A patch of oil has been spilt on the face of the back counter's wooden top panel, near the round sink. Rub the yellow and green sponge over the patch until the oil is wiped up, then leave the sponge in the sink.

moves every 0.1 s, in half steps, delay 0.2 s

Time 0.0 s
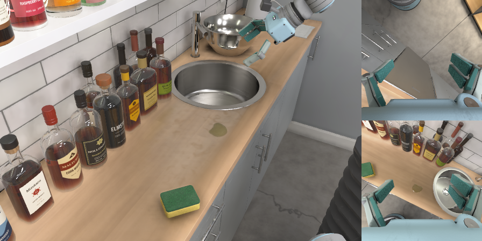C537 R544604465432570520510481598120e628552492 L545660301500600500525500403120e600619315

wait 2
R498504496498498501500
R493510490494494501500
R488514486490492503500
R484520479487490505500
R482524471483486507500
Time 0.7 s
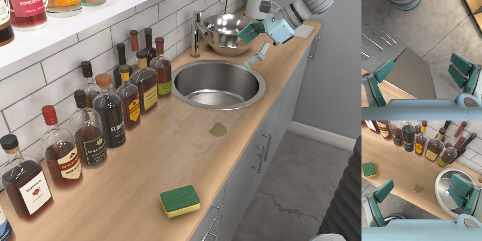C537 R543606463430570515506485599120e627556494 L545660301500600500525500403120e600619315

R479528464480482509500
R476530454474480511500
R476528447471480513500
R474526442468480517500
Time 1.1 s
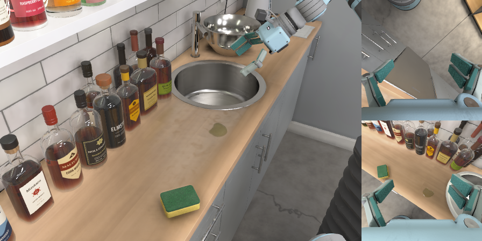C537 R538612456426567497495499600120e623570501 L545660301500600500525500403120e600619315

R460514458473484521500
R439502487479494529500e472638506
R425498513486504533500
R422508523489510531500
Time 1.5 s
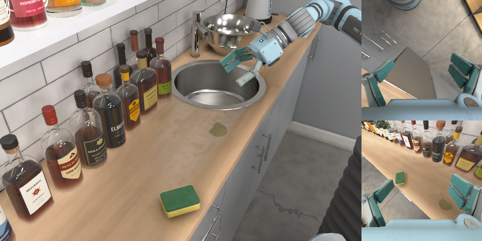C537 R530615448418552477483516597120e617595505 L545660301500600500525500403120e600619315

R424522522492516527500
R427538516494520523500
R432552504496520518500
R442564490498520510500
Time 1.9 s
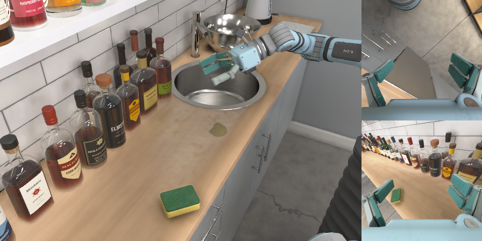C537 R513620452408535481488520597120e610626496 L545660301500600500525500403120e600620315

R451576472500520504500
R457584453502518499500
R466586432503514494500
R476582417505510488500
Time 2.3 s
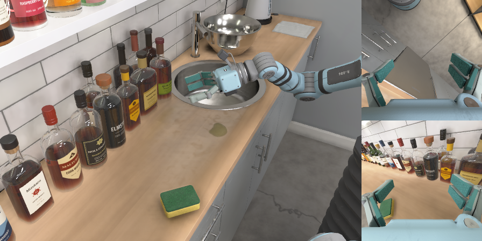C537 R503633449405531491497520598120e605644479 L545660301500600500525500403120e600620315

R486578406508506485500
R495570396511502483500
R504560389512498480500
R510548386510494481500
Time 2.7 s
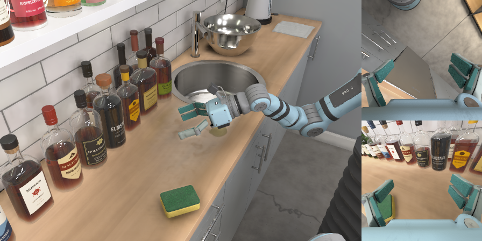C537 R498652428409541499505514599120e601658443 L545660301500600500525500403120e600619315

R515538388511490483500
R518526398510488485500
R520518410510488488500
R519510424508490489500
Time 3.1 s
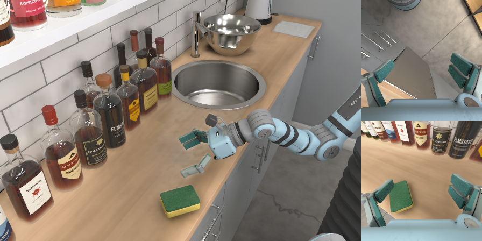C537 R500660405415552498501505600120e601657420 L545660301500600500525500403120e600619315

R515506442505492493500
R512504462502494495500
R506502481501496497500
R502500495
